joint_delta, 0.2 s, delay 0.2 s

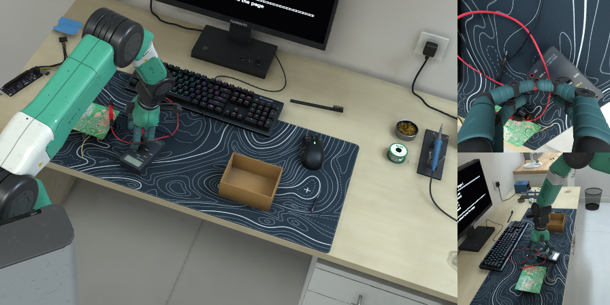R joints 57 66 86 28 28 115, 411 -440 47, 21 7 -98, -94 29 -18, 1, tips 19 -6 132, 18 12 132, -18 42 144, -18 -21 146. Torso joints 877. Camera -863 123 1581, 55 -37 -75, -45 -89 11

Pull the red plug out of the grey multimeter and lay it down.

R495548335473674725499t500516486i500474479m500507502r500500500
